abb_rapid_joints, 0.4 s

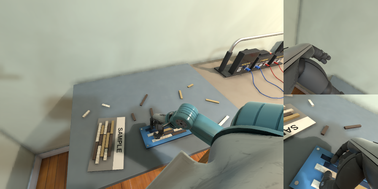R joints -26 29 10 135 26 -72 48, 307 -295 875, -2 37 -93, 89 -41 -18, 12, tips 18 29 106, 17 68 108, 6 43 68. L joints 97 28 -27 108 68 -103 107, 461 94 1454, 22 -83 -51, -94 -32 11, 96, tips 15 12 123, 21 -106 124, 4 -106 125. Torso joints 370. Base. Head -41 44. Camera 110 -53 1430, 54 -47 -70, -65 -76 0
T_ROB_R: MoveAbsJ [-26.3,29.4,9.6,135.4,25.7,-71.8,47.8], vmax, fine, tool0;
T_ROB_R: g_MoveTo 12.2;
T_ROB_R: Set_thumb [17.8,28.6,105.9];
T_ROB_R: Set_index [17.2,68.1,108.4];
T_ROB_R: Set_middle [6.2,43.5,67.8];
T_ROB_L: MoveAbsJ [97.3,27.8,-27.3,108.2,67.9,-102.9,107.1], vmax, fine, tool0;
T_ROB_L: g_MoveTo 96.0;
T_ROB_L: Set_thumb [15.1,11.9,123.1];
T_ROB_L: Set_index [21.2,-105.6,124.3];
T_ROB_L: Set_middle [4.1,-106.2,125.3];
Set_torso [370.3];
Set_base [0.0,0.0,0.0];
Set_head [-40.7,44.4];

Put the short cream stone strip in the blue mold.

T_ROB_R: MoveAbsJ [-11.5,25.9,3.3,133.8,18.0,-82.3,55.6], vmax, fine, tool0;
T_ROB_R: g_MoveTo 11.2;
T_ROB_R: Set_thumb [17.8,28.4,105.9];
T_ROB_R: Set_index [17.2,66.1,108.4];
T_ROB_R: Set_middle [6.3,43.5,73.8];
Set_base [-0.2,0.0,0.0];
